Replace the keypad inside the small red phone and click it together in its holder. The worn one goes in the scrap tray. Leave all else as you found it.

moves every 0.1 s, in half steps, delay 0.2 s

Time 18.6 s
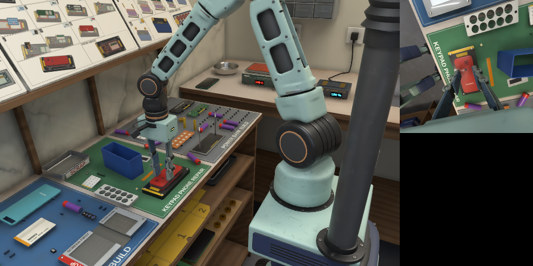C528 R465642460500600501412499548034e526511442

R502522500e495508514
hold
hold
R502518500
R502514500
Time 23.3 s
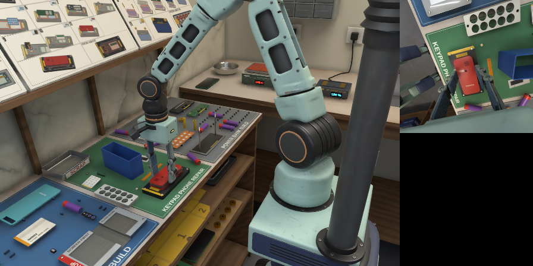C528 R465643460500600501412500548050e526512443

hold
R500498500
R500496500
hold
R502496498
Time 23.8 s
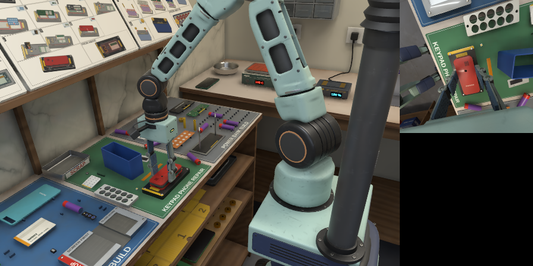C528 R465642460500600501412500548050e526512443

R500494498
R500492500
R500490500
R500490500
R500490500
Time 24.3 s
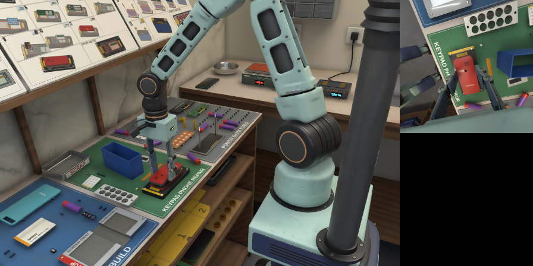C528 R465641460500600501412500548050e527511442

R500490500
R500492500
hold
hold
hold
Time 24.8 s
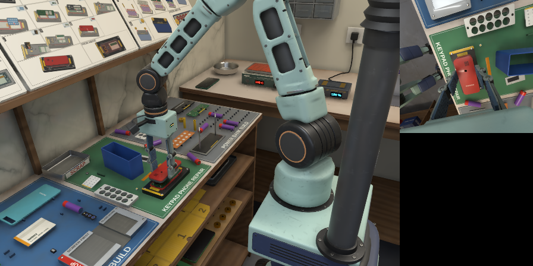C528 R465638459500600501412499548050e528510441

R502500520
R501500542
R501500564
R500500578
R501500590500500502500e504518546
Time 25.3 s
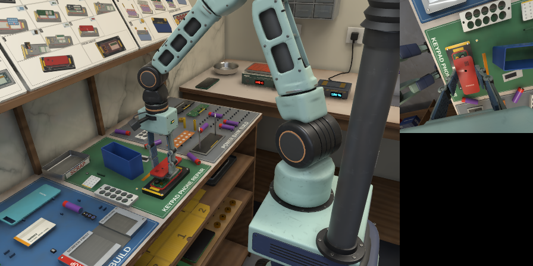C528 R465638468500600500412500548050e528512444

R503500592e506522550
R503500588e502522544
R503500582500500500500
R502500568
R502500546500498500500
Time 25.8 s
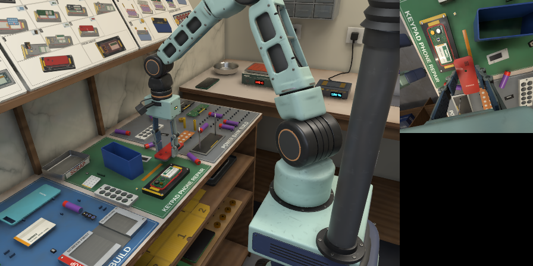C528 R466638492500600499412500548050e529517457

R500502522502484500500
R500506506502468500500
R500508500500454502500
R500510500500444502500
R500510500500438500500
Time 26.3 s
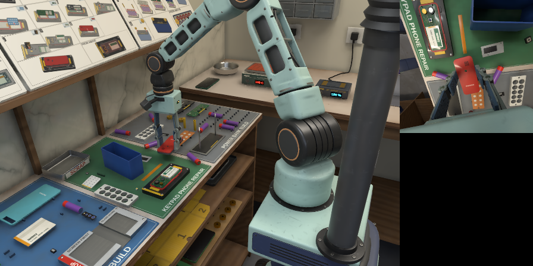C528 R466639498500600500404500527050e529520461

R500510498500436500500
R500512500500436500500e512514523
R500512500500436500500e512514523
R500510500500436500500e510512519
R500510500500438500500e510512519
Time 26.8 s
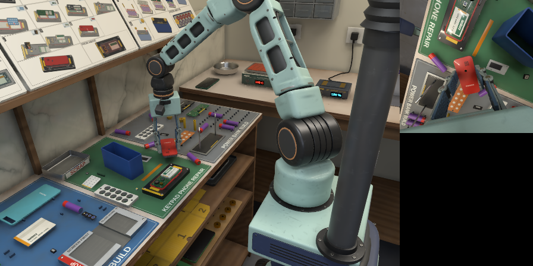C528 R467642498500600500406500467050e532523467

R500512500500438500500e510512519
R500510500500442500500e509512517
R500508498500452500500e509510513
R500508500500464500500e507508511
R500510500502480500500
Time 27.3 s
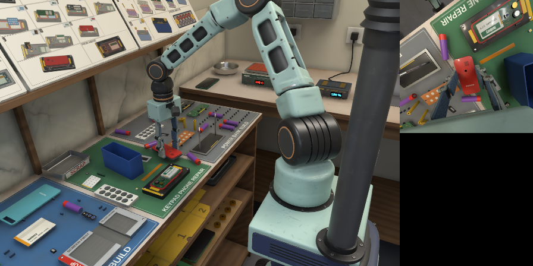C528 R466645498501600500437501422050e534527471

R500512500
R500514500
R500514500
hold
R500502500
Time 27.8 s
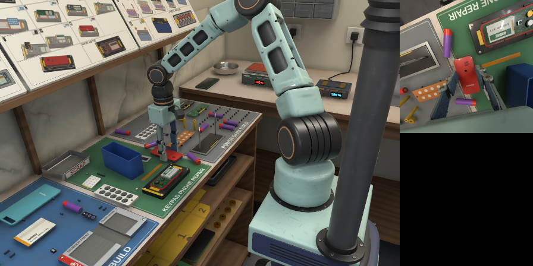C528 R466649498501600501444501417050e533528473

hold
hold
R500500500500498500510
R500500500500498500507
hold
hold
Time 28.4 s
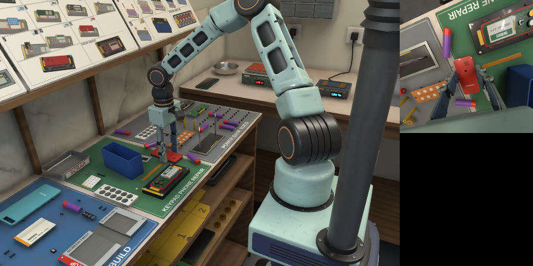C528 R466649498501600501445501417057e533528473

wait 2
R500494500
R500480500
R502468494
R501460482
R502464472498510500500
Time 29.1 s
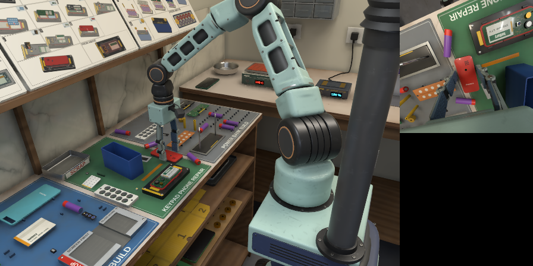C528 R467645498501600501445501417057e534526471

R503476468496526498500
R501488468492542499489
R500492470490556499500e499492490
R502496472490562497500e499494490
R503496468490562497500e497490484
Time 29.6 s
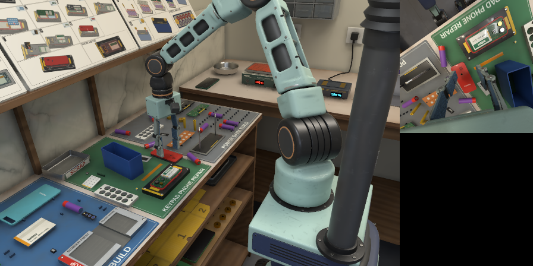C528 R467639489501600496422498437049e535521465

R503498460490562497500e498486480
R502500456490562499500e500484478
R503500458490564499500e502484476
R503498460490564497500e504484476
R503498466490562497500e504486478
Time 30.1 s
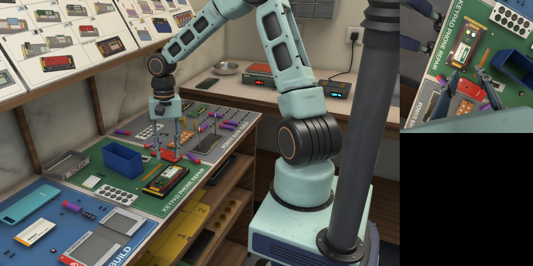C528 R468638479497599487400496492046e535517460

R502500472492562499500e504486478
R502502472492556499500
R502502472494542498500
R502502472496524498500
R502504472498510500500
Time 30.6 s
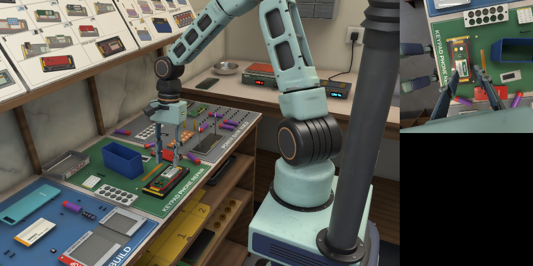C528 R468638470490598483410499544046e536513453

R502506478
R501506490
R500506498
hold
R500502500
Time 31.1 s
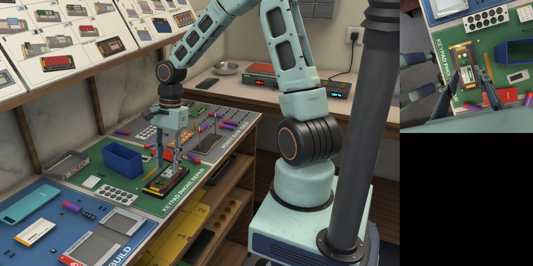C528 R468640466489598483412499548046e536513451

R500502500
hold
hold
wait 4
R500510500
R502520500
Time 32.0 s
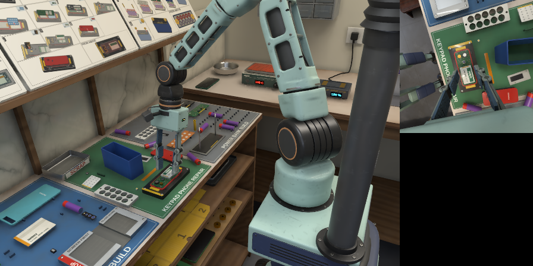C528 R468640466489598483412499548046e536513452

R502522500
R500516500
R500508500
hold
hold
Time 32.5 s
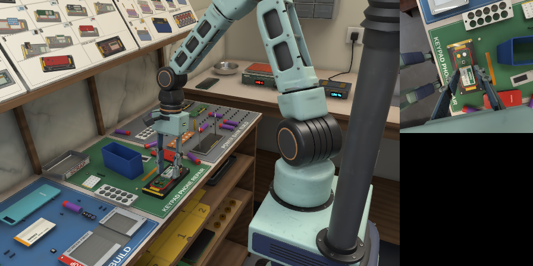C528 R469645465489598483412499548046e534514454

R500502500500500500492
hold
hold
hold
R500502500500500500493
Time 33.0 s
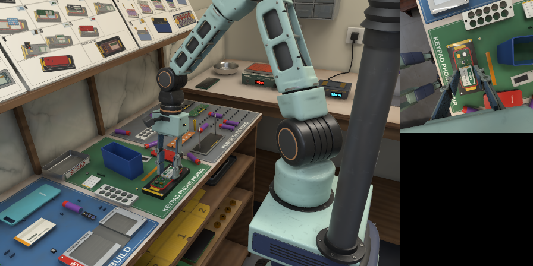C528 R469644466489598483412499548043e534514454

R500502500500500500504
R500500500
R500498500
R500494500
hold
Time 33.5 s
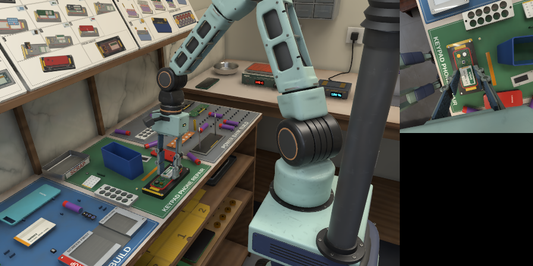C528 R469644466489598483412499548042e534514454

R500494500
hold
R500496500
R500496500
R500496500
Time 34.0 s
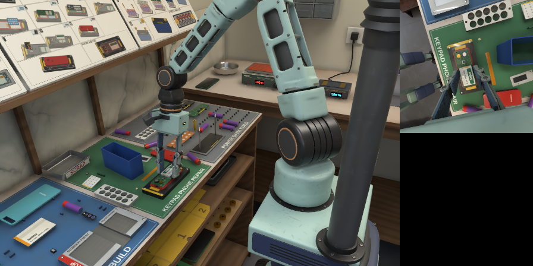C528 R469643465489598482412499548042e534514453

R500496500
R500494500
R500492500
R500494500
R500496500
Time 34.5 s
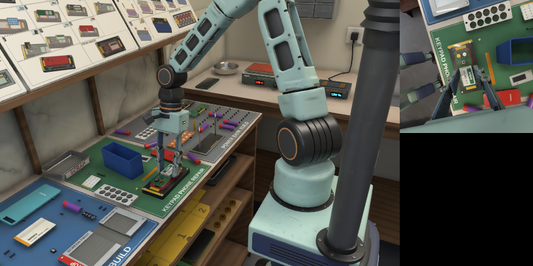C528 R469642465489598483412499548042e535513452

R500496500
hold
hold
hold
R497498516
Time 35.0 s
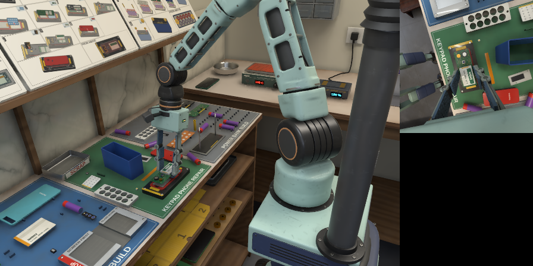C528 R469641465489598483412499548042e535513452

R495496533
R492496549
R489498559
R489500563
R489500565e499524538
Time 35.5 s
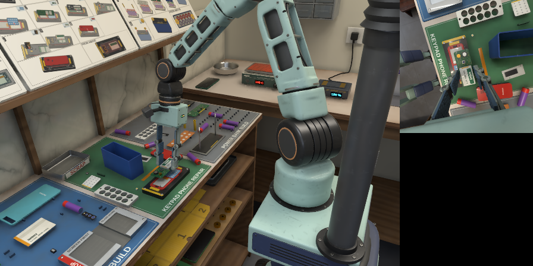C528 R467640475490598482412499548042e534516457

R489500565
R489502565
R489506563
R489510561
R492518547
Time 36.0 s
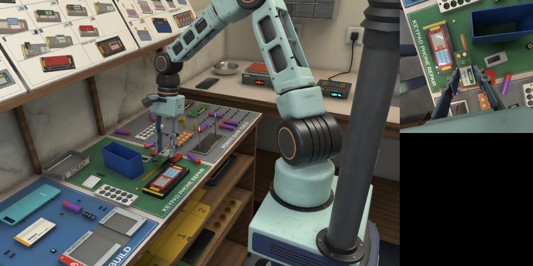C528 R464641493490598482412500548042e533523467

R494522531
R497520514
R500514504
R500508498
R500502498
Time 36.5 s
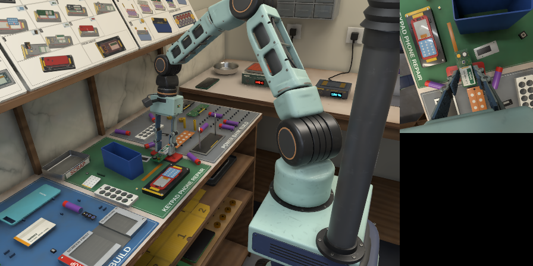C528 R463646501490598483412499548042e530528472

hold
hold
R500500500500500500510
R500500500500500500506
hold
hold
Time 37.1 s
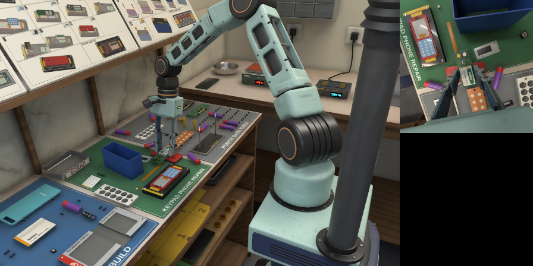C528 R463646500490598483412499548050e530528472

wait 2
R500494500
R500486500
R501478492
R504476476
R508480453
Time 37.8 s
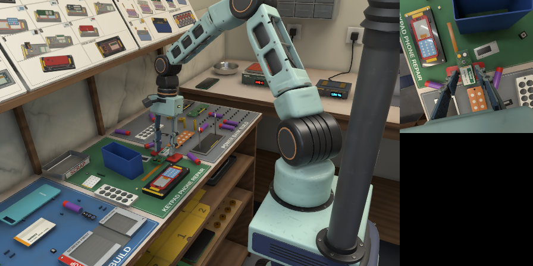C528 R463644500490598483412499548049e531526470

R512488431
R515494414498500500497
R514498407e515468459
R515500412e513472461
R514500423e509476461
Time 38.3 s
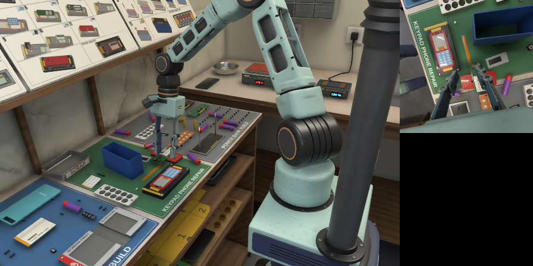C528 R466640483489598483412499548046e534517459

R511502439500500498500e504482470
R507504459
R504504478
R501504490
R500504498
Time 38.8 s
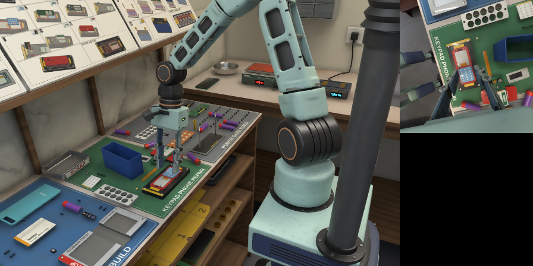C528 R469641466490598483412499548046e535513452

R500506500
hold
hold
hold
hold
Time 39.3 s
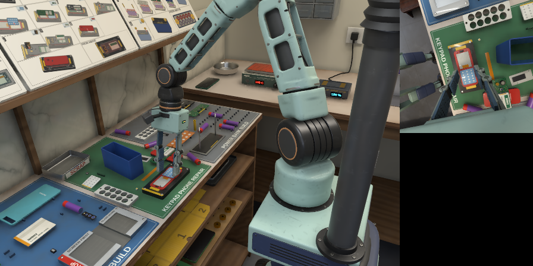C528 R469642466490598482412499548046e535513453

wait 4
R500508500
R500514500
R500514500
R500510500
R500506500
hold
hold
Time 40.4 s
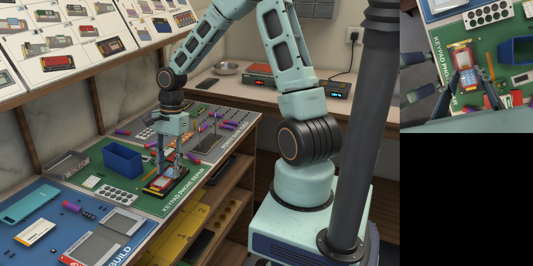C528 R469645466490598482412499548046e534514454

R500502500500500500493
hold
hold
R500502500500500500490
R500502500500500500490
R500502500500500500490
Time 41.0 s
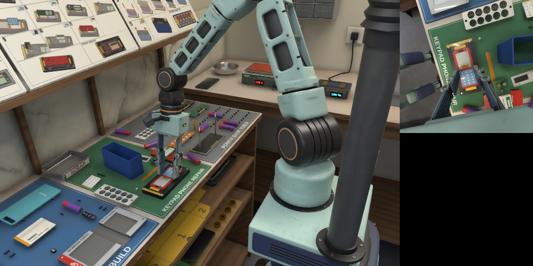C528 R469645466490598483412499548041e534514454

R500500500500500500510
R500494500
R500490502500500500497
R503486508500500500490
R505488512
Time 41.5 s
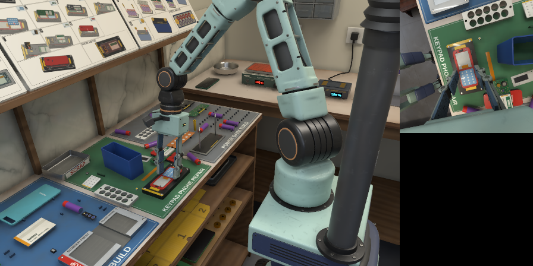C528 R469644466490598483412499548051e534514453

R505494510
hold
hold
R500500500500500500505
hold
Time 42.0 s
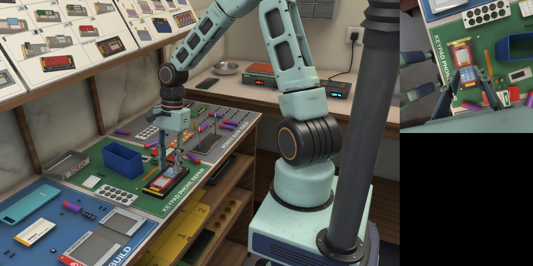C528 R470642467490598483412499548041e535513453

hold
R498502494
R495504488
R495502490
R498500496
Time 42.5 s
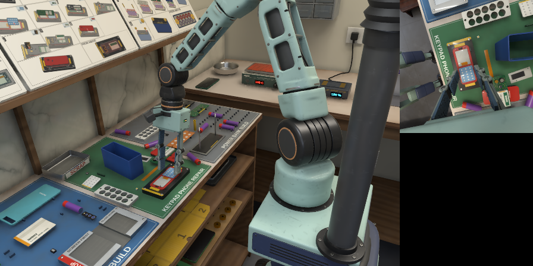C528 R469642467490598483412499548046e535513453

hold
hold
hold
R500510500
R500518498
R498514498
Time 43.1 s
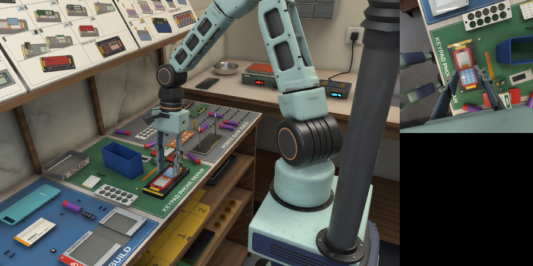C528 R469643466490598483412499548046e534514453

hold
R500502500
hold
R500502500500500500492
hold
hold
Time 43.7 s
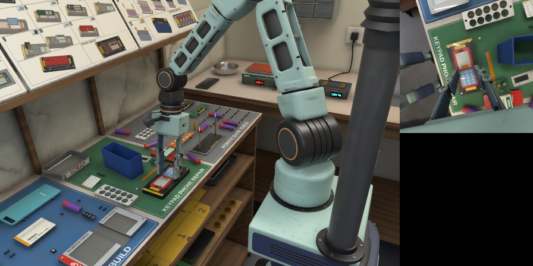C528 R469645466490598482412499548046e534514454

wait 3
R500502500
R500498500
R500492500
R502486504
R505486510
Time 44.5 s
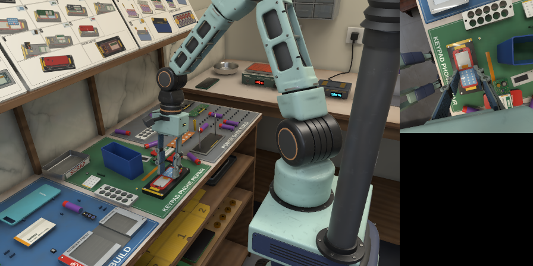C528 R469644466490598483412499548041e534514453

R507492513
R507496515
R505498512
R503500508
hold
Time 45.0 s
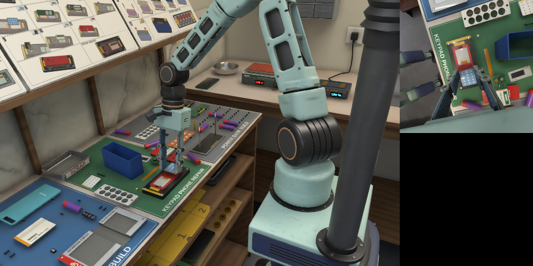C528 R470642469490598482412499548041e536513453

hold
hold
R495502484
R488504475
R490506481
R498508494
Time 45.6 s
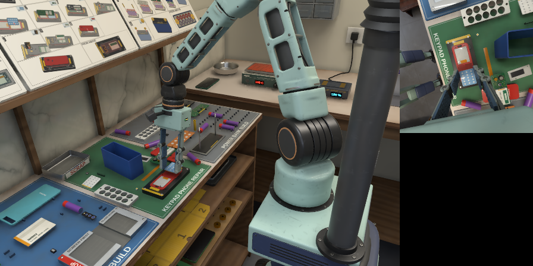C528 R470642467490598482412499548041e535513453

hold
hold
hold
hold
hold
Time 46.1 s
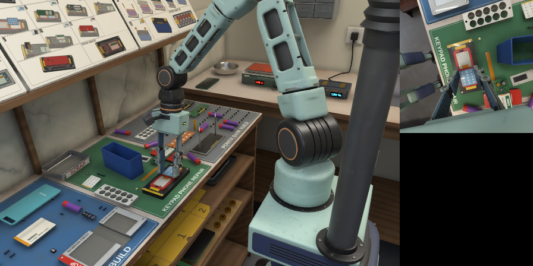C528 R469643466490598483412499548041e534514453

R500506500
R500510500
R500508500
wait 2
R500502500500500500510
R500502500500500500505
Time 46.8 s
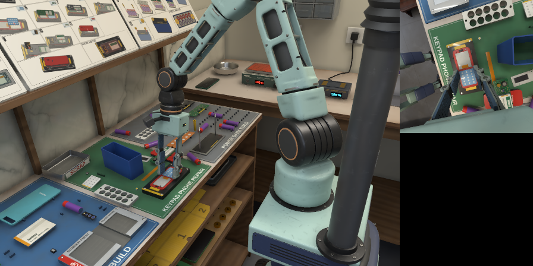C528 R469645466490598483412499548041e534514454

hold
hold
R500502498498500500497
hold
R500502498500500500490
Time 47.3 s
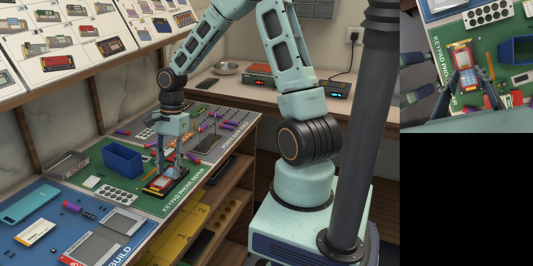C528 R469645466489598482412499548046e534514454

hold
R500502500500500500504
R500496500
R500486498
R500486498
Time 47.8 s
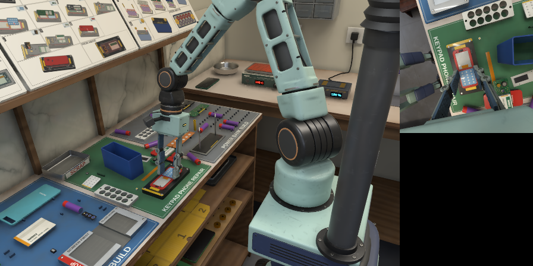C528 R469644466489598482412499548046e534514454

R498492500
hold
R500500500
hold
hold
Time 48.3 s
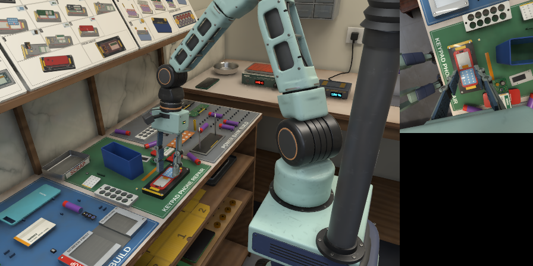C528 R469642465489598482412499548046e535513452

R500510500
R500518500
hold
R502504500
hold
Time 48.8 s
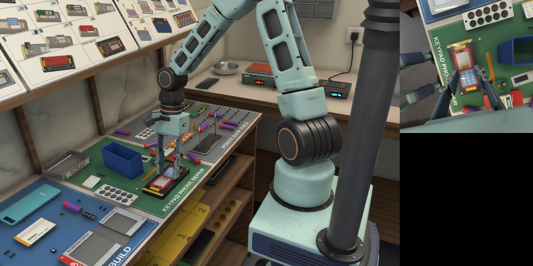C528 R469645465489598482412499548046e534514453

hold
R500502500500500500493
hold
hold
hold
hold
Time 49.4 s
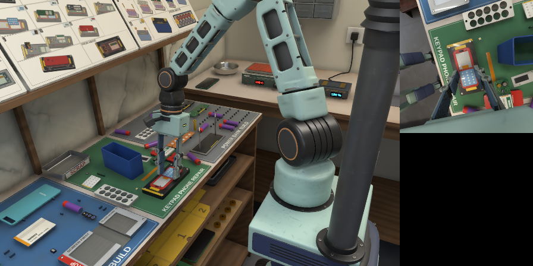C528 R469644465489598482412499548042e534514453

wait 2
R502498500
R502492500
R504488504
R505486510
R505490514
R507496515
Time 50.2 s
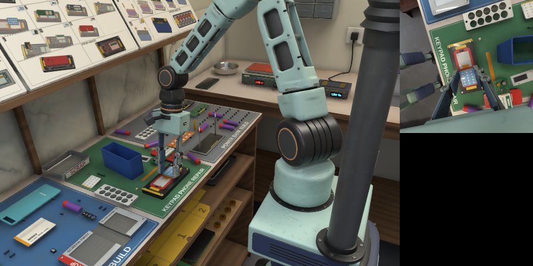C528 R469643466489598482412499548041e535513452

R505500512
R502500506
hold
hold
hold
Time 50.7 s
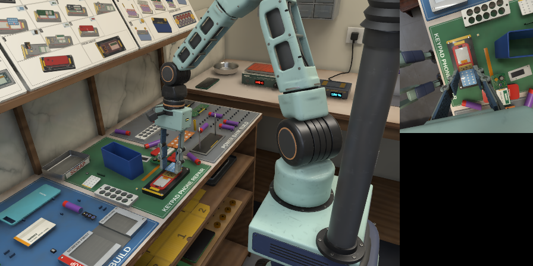C528 R471642469489598482412499548041e536513453

R495500518e501508518
R487498541
R479498566
R473500582
R471502593500498500500
R473506590
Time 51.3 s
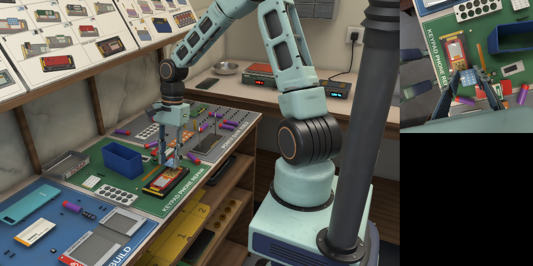C528 R467641480489598482412499548041e534518461

R480510572
R486512547
R492512523
R496510506
hold
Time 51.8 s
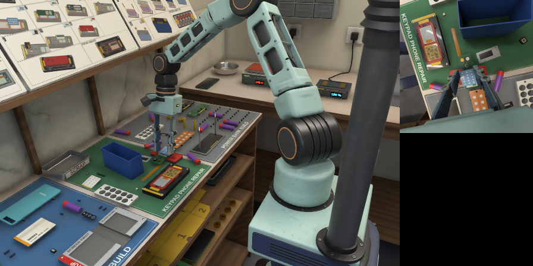C528 R462643499490598482412500548041e530527471

hold
hold
R500500500500500500507
hold
hold
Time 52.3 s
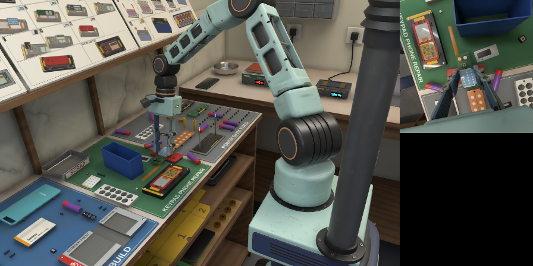C528 R462644499489598482412499548041e530527471

hold
hold
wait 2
R500496500
R500490498
R505484484
